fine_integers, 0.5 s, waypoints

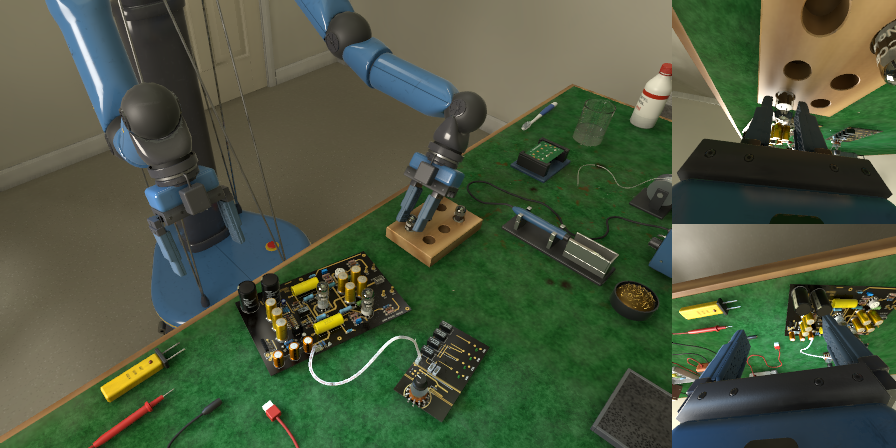R 603 -288 138, 36 0 -93, 0 100 -1, 94. L 708 81 47, 4 -57 -82, 100 6 0, 30. Camera 1131 -496 678, -55 49 -67, 67 74 0
60263,-28812,13771,-45,27761,-79,9400,70815,8100,4714,18038,19228,-5724,2974

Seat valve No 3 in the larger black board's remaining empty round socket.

60221,-28806,13839,-43,27760,-72,9400,70801,8154,4682,18230,19127,-5702,2974
